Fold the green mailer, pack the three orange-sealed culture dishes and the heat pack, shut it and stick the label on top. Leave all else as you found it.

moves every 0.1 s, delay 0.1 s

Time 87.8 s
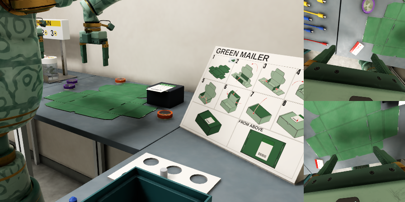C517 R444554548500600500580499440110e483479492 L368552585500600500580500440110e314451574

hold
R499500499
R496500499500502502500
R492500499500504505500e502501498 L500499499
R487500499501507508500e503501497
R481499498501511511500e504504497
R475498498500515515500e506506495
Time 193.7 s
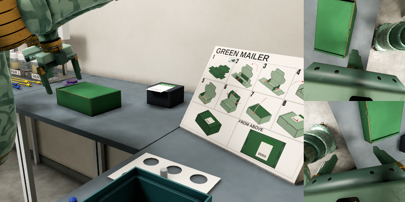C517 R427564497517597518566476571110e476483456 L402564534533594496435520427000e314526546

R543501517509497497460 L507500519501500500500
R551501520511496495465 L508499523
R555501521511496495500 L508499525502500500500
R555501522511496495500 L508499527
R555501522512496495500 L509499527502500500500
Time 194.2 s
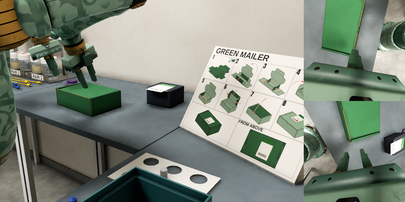C517 R449564506521592533560461570034e489490443 L406564544533594498435521427000e317526547

R556501522512496495500 L509499527
R556501522512496495500 L509499527502499499500
R555500522512496495500 L509499527
R555500522512496495500 L508499526
R553500521511496495500 L507499523502500500500
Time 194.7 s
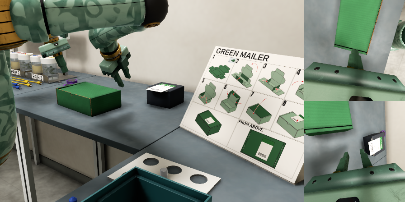C517 R479565518525581553551442564034e498500428 L411564559534594500435523427000e322526547

R543500517510497496500 L505500517
R531500513508498497500 L504500512
R516499507 L502499506
L500499502
hold
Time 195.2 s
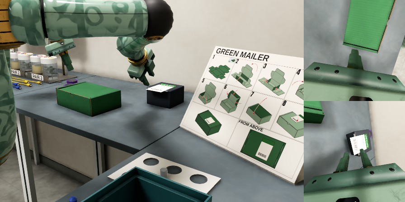C517 R499566526527571565544431557034e500506423 L413564567534594501435524428000e327526547

R499499500
R500501500502500499500
R503507502508500494500
R505513503515500488500
R505517504521500484500e497553485
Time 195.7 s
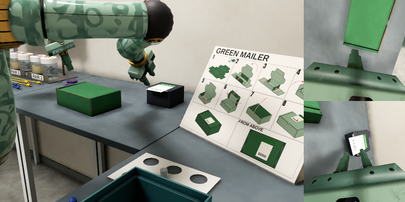C517 R500567527529567569541426554034e500509422 L413564567534594501435524428000e327526547

R506519505525499482500e489569482
R508518507523500483500e484564487
R508515511519500487500e482547499
R507511517514500491500
R507507520508500494500
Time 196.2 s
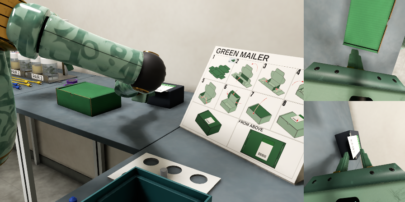C517 R503576531542527587517404522034e495537417 L413563567534594501435524428000e327526547

R506504516504500496500
R503502507
hold
hold
hold
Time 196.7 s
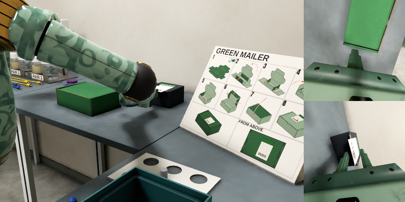C517 R506579537543517589510402514034e490542422 L413563567534594501435524428000e327526547

hold
hold
R500498501
hold
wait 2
R499499499500500500466
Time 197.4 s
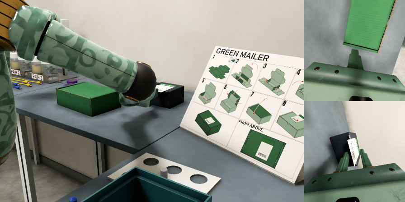C517 R506578538543517589510402514034e490542422 L413564567534594501435524428000e327526547

hold
hold
R500500500
R498493497499500501500
R495481492497500503500
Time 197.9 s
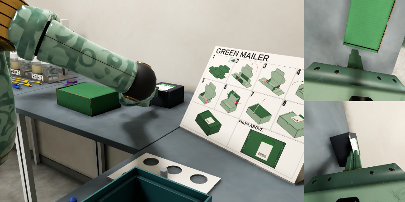C517 R506578537543517589510402514000e490542422 L413564567534594501435524428000e327526547

R490471487495500505500
R486466486493501505500e515472490
R476471490493502505500e510477498
R463478495495503504500e502491508
R452486499497504502500e494504517
